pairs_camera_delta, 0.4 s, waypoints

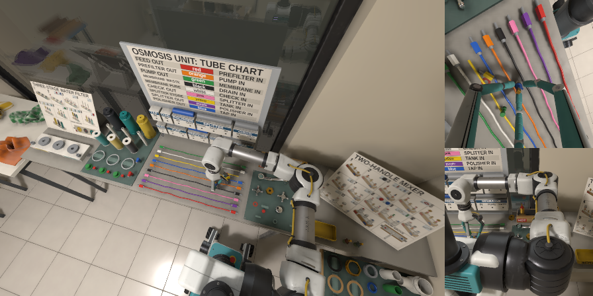R -36 194 977, 0 51 86, -95 28 -16, 22, tips 0 -17 199, 15 9 199, -15 9 200. Base. Camera 972, 0 -51 -86

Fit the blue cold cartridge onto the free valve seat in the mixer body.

position x=+0 y=+0 z=+0 grip=-16 thumb thumb_x=+0 thumb_y=+6 thumb_z=+0 index index_x=-7 index_y=-4 index_z=+0 middle middle_x=+9 middle_y=-5 middle_z=+0 | base forward=+0 left=+0 turn_left=+0.0
